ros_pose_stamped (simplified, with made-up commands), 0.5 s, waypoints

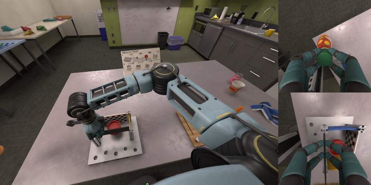R 405 56 939, 2 -1 -100, 96 -27 2, 0, tips 19 -8 130, 19 7 131, -19 8 130, -19 -7 131. L 491 471 1146, 0 0 -100, 74 -67 0, 16, tips 19 16 130, 19 -16 130, -19 -13 130, -19 12 130. Base. Camera 129 -32 1425, 64 -31 -71, -43 -90 0
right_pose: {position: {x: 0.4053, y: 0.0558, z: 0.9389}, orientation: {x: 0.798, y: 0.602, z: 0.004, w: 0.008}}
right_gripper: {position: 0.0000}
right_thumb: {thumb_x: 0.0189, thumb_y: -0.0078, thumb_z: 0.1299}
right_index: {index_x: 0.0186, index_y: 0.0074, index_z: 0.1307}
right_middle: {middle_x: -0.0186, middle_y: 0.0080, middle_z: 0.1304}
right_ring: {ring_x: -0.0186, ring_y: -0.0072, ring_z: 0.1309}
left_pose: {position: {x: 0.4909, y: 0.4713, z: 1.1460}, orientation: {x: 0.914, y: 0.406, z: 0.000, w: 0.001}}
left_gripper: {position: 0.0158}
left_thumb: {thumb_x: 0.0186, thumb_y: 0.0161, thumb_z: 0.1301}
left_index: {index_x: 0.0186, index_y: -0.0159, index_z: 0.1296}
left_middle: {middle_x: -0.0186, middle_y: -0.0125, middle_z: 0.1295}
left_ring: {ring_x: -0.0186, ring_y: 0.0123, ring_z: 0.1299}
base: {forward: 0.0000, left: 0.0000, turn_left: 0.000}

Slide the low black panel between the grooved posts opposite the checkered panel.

right_pose: {position: {x: 0.4046, y: 0.0557, z: 0.9282}, orientation: {x: 0.798, y: 0.602, z: 0.008, w: 0.009}}
right_gripper: {position: 0.0001}
right_thumb: {thumb_x: 0.0189, thumb_y: 0.0052, thumb_z: 0.1229}
right_index: {index_x: 0.0186, index_y: -0.0153, index_z: 0.1177}
right_middle: {middle_x: -0.0186, middle_y: -0.0140, middle_z: 0.1183}
right_ring: {ring_x: -0.0186, ring_y: 0.0161, ring_z: 0.1169}
left_pose: {position: {x: 0.4905, y: 0.4708, z: 1.1480}, orientation: {x: 0.914, y: 0.406, z: 0.000, w: 0.001}}
left_gripper: {position: 0.0004}
left_thumb: {thumb_x: 0.0174, thumb_y: -0.0088, thumb_z: 0.1172}
left_index: {index_x: 0.0256, index_y: 0.0201, index_z: 0.1051}
left_middle: {middle_x: -0.0116, middle_y: 0.0155, middle_z: 0.1125}
left_ring: {ring_x: -0.0116, ring_y: -0.0167, ring_z: 0.1128}
base: {forward: -0.0001, left: 0.0002, turn_left: 0.000}
